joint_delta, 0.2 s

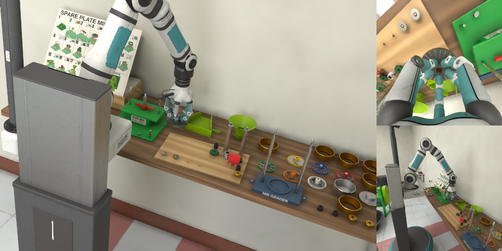R joints 23 20 122 0 38 -30, 465 -176 121, 0 -1 -100, 99 11 0, 24, tips 0 -20 146, 19 -6 146, 12 16 146, -12 16 146, -19 -6 146. Torso joints 703. Base. Camera -1106 -655 1119, 82 22 -53, 34 -93 13

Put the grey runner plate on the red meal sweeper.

R448463487501555487485t500516491i478507486m486481486r513481486l520507487 B500500500
